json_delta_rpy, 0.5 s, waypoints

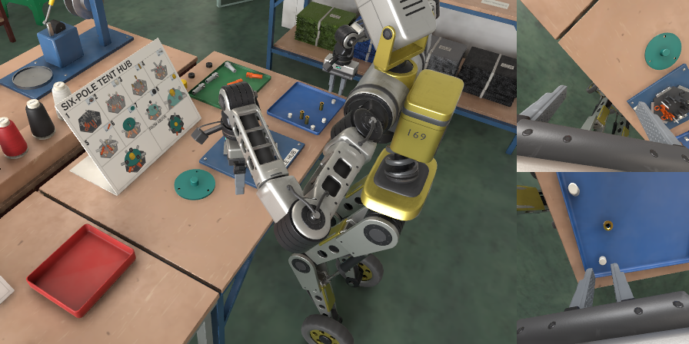R 266 -308 61, 0 0 -100, 100 -2 0, 26. L 271 377 240, 0 0 -100, 60 -80 0, 110. Base. Camera -110 1018 997, 32 -63 -71, -87 -48 4

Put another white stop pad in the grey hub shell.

{"right": {"position": {"x": 0.3, "y": 1.9, "z": -38.6}, "rotation": {"roll": 0.2, "pitch": 0.4, "yaw": -0.1}}, "base": {"forward": -0.1, "left": 0.0, "turn_left": 0.0}}
